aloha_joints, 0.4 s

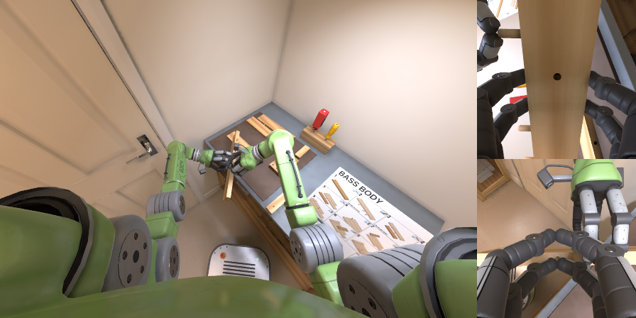R joints -16 -30 89 47 76 -112 59, 448 71 198, -1 66 -75, 100 0 -1, 0, tips 19 -7 146, 18 6 146, -18 7 146, -18 -6 145. L joints 16 0 51 29 114 -128 -60, 509 86 126, 0 -95 -32, 0 32 -95, 56, tips 18 36 145, 18 -36 146, -18 -35 146, -18 37 145. Torso joints 809. Base. Camera 104 8 793, 55 5 -83, 10 -100 0
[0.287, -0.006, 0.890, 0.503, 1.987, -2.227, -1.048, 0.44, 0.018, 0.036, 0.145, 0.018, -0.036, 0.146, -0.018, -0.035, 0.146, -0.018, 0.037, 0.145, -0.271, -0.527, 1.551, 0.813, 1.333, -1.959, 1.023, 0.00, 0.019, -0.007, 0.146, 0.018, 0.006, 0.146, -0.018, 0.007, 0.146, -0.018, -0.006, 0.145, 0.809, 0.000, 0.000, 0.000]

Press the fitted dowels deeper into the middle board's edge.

[0.287, -0.010, 0.893, 0.506, 1.988, -2.228, -1.047, 0.33, 0.019, 0.004, 0.135, 0.019, 0.009, 0.128, -0.017, 0.009, 0.129, -0.017, -0.010, 0.126, -0.282, -0.515, 1.512, 0.809, 1.311, -1.918, 0.991, 0.00, 0.019, -0.005, 0.144, 0.018, 0.002, 0.145, -0.018, 0.004, 0.145, -0.018, -0.004, 0.145, 0.809, 0.000, 0.000, 0.000]
